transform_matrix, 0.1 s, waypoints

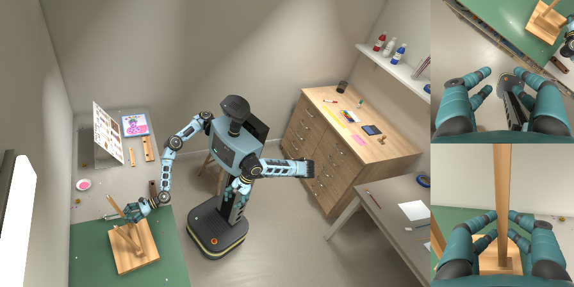R 732 -13 210, 95 -17 -25, -18 -98 -1, 13, tips 19 -14 129, 19 15 130, -19 15 130, -19 -14 130. L 339 337 476, 31 0 -95, 26 -96 9, 36, tips 19 26 131, 19 -26 131, -19 -26 131, -19 26 131. Base. Camera 974 801 1589, -50 -51 -70, -78 61 12
right matrix: 0.247 -0.182 0.952 0.732 -0.055 -0.983 -0.173 -0.013 0.967 -0.010 -0.253 0.210; gripper: 0.013; thumb: 0.019 -0.014 0.129; index: 0.019 0.015 0.130; middle: -0.019 0.015 0.130; ring: -0.019 -0.014 0.130
left matrix: 0.916 0.256 0.309 0.339 0.270 -0.963 -0.005 0.337 0.296 0.088 -0.951 0.476; gripper: 0.036; thumb: 0.019 0.026 0.131; index: 0.019 -0.026 0.131; middle: -0.019 -0.026 0.131; ring: -0.019 0.026 0.131
base: 0.000 0.000 0.000

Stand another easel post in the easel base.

right matrix: 0.253 -0.175 0.951 0.728 -0.047 -0.985 -0.169 -0.012 0.966 -0.002 -0.257 0.196; gripper: 0.000; thumb: 0.019 0.011 0.116; index: 0.019 -0.023 0.105; middle: -0.019 -0.023 0.105; ring: -0.019 0.023 0.105
left matrix: 0.916 0.252 0.313 0.340 0.268 -0.963 -0.011 0.337 0.299 0.094 -0.950 0.476; index: 0.019 -0.027 0.131; middle: -0.019 -0.026 0.132; ring: -0.019 0.026 0.130
base: 0.000 0.001 0.000
